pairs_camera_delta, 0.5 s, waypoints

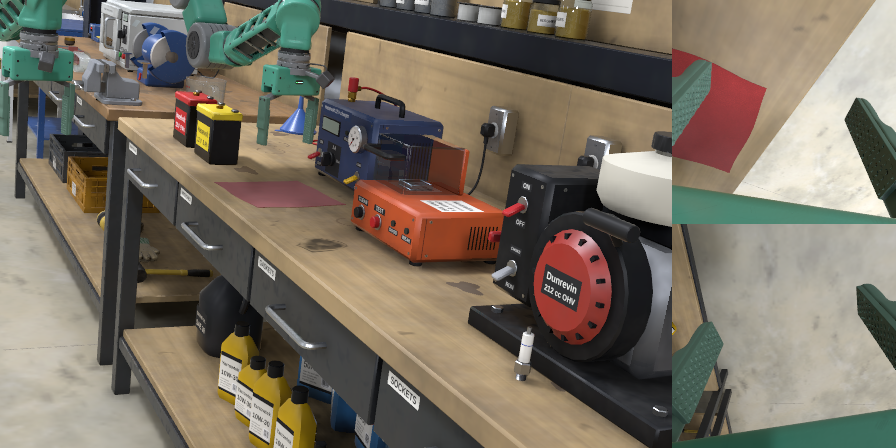R -533 -171 1694, -12 96 25, -75 8 -66, 104. L -99 -170 1878, -12 96 25, -75 8 -66, 104. Base. Camera 486, 12 -96 -25

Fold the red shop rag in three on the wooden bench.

R: position x=+0 y=+0 z=+0 rotation rx=+0.0 ry=+0.0 rz=-0.1 | L: position x=+0 y=+0 z=+0 | base forward=+32 left=-46 turn_left=+13.7
